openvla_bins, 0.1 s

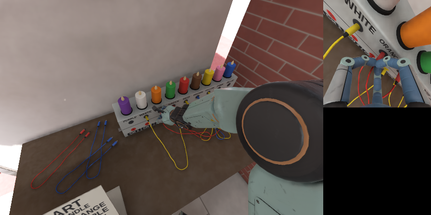R 5 40 724, -36 2 93, 73 -62 29, 0, tips 0 -10 134, 4 2 131, -8 6 135. Base. Head 30 51. Camera 714, 0 -63 -78

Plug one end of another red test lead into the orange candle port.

128 128 128 128 128 128 11 128 126 130 130 129 131 126 129 131 128 128 128 128 128
